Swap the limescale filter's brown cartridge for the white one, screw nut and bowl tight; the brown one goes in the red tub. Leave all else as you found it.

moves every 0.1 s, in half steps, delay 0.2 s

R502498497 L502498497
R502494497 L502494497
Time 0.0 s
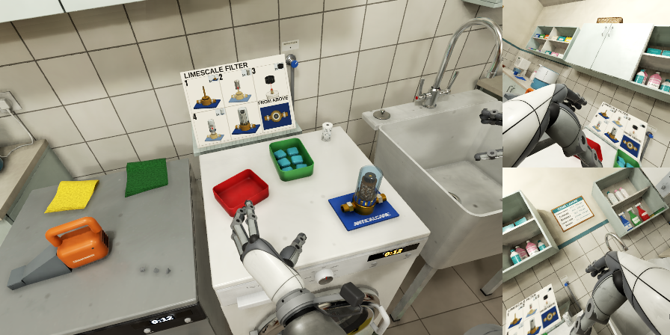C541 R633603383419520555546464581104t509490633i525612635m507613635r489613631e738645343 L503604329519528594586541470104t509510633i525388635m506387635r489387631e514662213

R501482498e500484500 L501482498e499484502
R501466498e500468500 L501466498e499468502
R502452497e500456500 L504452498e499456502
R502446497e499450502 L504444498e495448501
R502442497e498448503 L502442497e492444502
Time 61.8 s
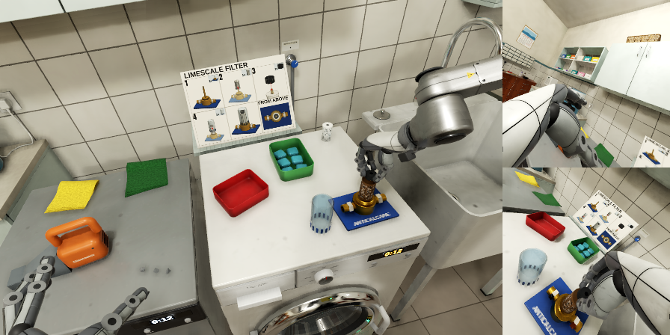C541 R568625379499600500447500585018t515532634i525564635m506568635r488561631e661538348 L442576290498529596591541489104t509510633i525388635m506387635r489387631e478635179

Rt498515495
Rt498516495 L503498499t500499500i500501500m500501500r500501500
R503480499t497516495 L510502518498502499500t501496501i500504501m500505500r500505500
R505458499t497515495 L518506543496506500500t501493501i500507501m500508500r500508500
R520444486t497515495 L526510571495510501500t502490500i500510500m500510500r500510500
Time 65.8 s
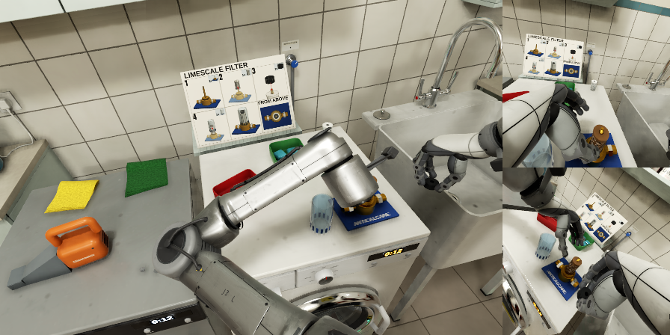C541 R593615358499600500447500585019t515531634i525565635m507568635r488561631e687530332 L560622375560575528542500409070t512492634i525406635m506406635r489406631e460610319

Rt495510497
Rt495510497
Rt495511497
Rt495511497
Rt495510497i499498500
R499498497t495510497 L500498496
Rt495510497
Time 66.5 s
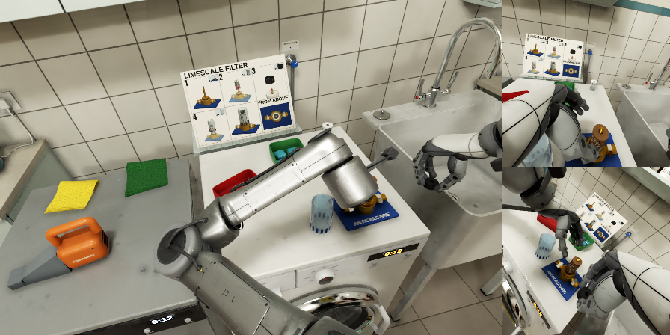C541 R593615358499600500447500585019t515531634i525565635m507568635r488561631e687530332 L560622375560574528542500409070t512492634i525406635m506406635r489406631e460610318

Rt495510497
Rt495510497i500497499
Rt495510497
Rt495510497 L503500499t500498500i500503500m500502500r500502500
Rt495511497 L511512504t501496500i500506500m500505500r500505500
Rt495511497i499498499 L520526509t501496500m500505500r500505500
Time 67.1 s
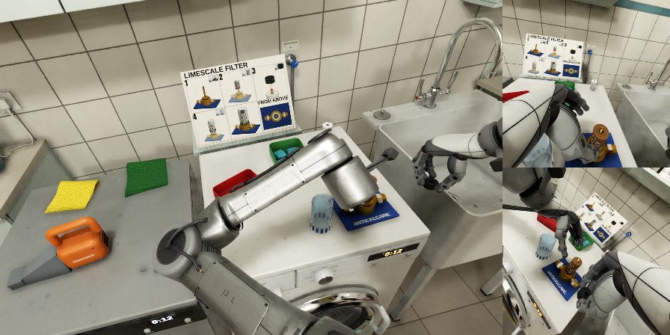C541 R593615358499600500447500585019t515531634i525565635m507568635r488561631e687530332 L560622375560575528542500409070t512492634i525406635m506406635r489406631e460610318

Rt495511497 L526536511t501496500m500504500r500504500
Rt495510497 L528536512t500497500i500502500m500501500r500505500
Rt495510497 L526532511t500491500i500505500m500502500r500506500
Rt495510498 L523524509t500498500i500503500m500503500r500502500
Rt495510498 L514514504t501497500i500505500m500505500r500504500
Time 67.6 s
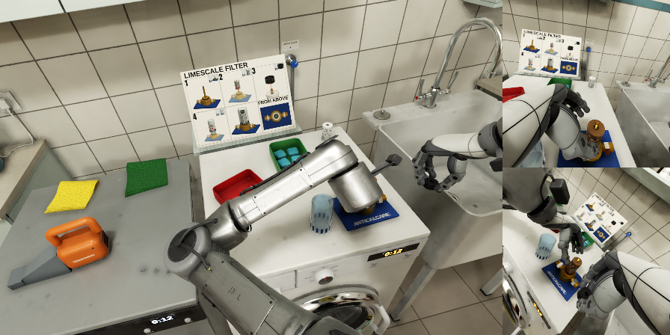C541 R593615358499600500447500585019t515531634i525565635m507568635r488561631e687530332 L565629378560575528542500409059t512487634i525413635m506412635r489413631e465616321

Rt495511497 Lt501496500i500505500m500505500r500504500e507510500
Rt495511497 Lt501496500m500505500
Rt495511497 Lt501496500i500505500m500505500r500505500
Rt495510497 Lt501496500i500505500m500505500r500505500
Rt495510497 Li500505500m500505500r500505500
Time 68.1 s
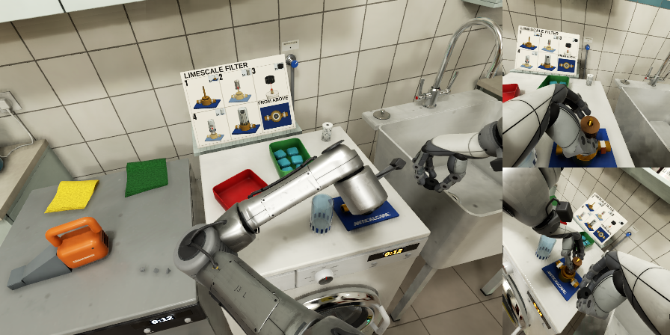C541 R593615358499600500447500585019t515531634i525565635m507568635r488561631e687529332 L568632379560575528542500409045t514480634i525420635m506418635r489419631e467618322

Rt495510497 Lt501496500i500505500m500505500r500505500
Rt495510497 Lt501496500i500505500m500505500r500505500
Rt495510497 Lt500501500i500505500m500505500r500505500
Rt495510497 Lt500501500i501500500m500505500r500505500
Rt495510497 Li500499500m500505500r500505500
